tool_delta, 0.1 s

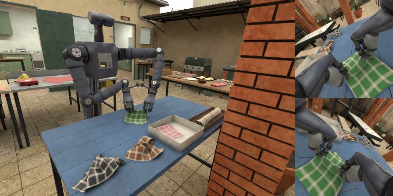R -98 461 1056, 17 99 -1, 23 -5 -97, 0, tips 16 41 124, 22 53 126, 5 51 125, -12 46 119, -28 49 109. L 3 461 1054, -16 99 -1, 27 5 96, 0, tips 18 -37 124, 22 -52 126, 7 -47 124, -13 -46 121, -27 -49 109. Base. Camera 529, 1 32 95, 100 -4 0

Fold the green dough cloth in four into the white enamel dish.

R500500500t504539477i497475487m500490495r500500500l500501500 L500500499t503462479i496526487m498509495r500500500l500500500 B500500500
